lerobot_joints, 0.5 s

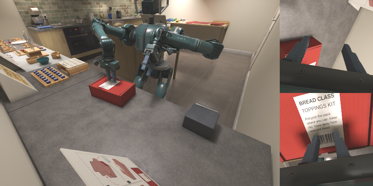R joints 111 9 -114 71 -64 78 55, 527 -26 101, 1 0 -100, 0 -100 0, 30. L joints 92 55 -74 124 60 -86 -24, 506 204 200, 71 -1 -71, 71 0 71, 70. Torso joints 283. Base. Camera 1038 473 480, -71 -41 -58, -49 87 -1
{"right_j1.pos": 110.9, "right_j2.pos": 8.6, "right_j3.pos": -114.3, "right_j4.pos": 71.2, "right_j5.pos": -63.8, "right_j6.pos": 78.0, "right_j7.pos": 55.2, "right_grip.pos": 27, "left_j1.pos": 91.9, "left_j2.pos": 55.1, "left_j3.pos": -73.9, "left_j4.pos": 123.6, "left_j5.pos": 59.6, "left_j6.pos": -86.0, "left_j7.pos": -24.0, "left_grip.pos": 63, "t1.pos": 283.4, "forward.pos": 0.0, "left.pos": 0.0, "turn_left.pos": 0.0}

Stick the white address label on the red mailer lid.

{"right_j1.pos": 110.2, "right_j2.pos": 9.5, "right_j3.pos": -115.0, "right_j4.pos": 74.6, "right_j5.pos": -64.9, "right_j6.pos": 75.9, "right_j7.pos": 57.4, "right_grip.pos": 27, "left_j1.pos": 91.9, "left_j2.pos": 55.0, "left_j3.pos": -73.9, "left_j4.pos": 123.4, "left_j5.pos": 59.5, "left_j6.pos": -85.9, "left_j7.pos": -24.1, "left_grip.pos": 63, "t1.pos": 283.3, "forward.pos": 0.0, "left.pos": 0.0, "turn_left.pos": 0.0}
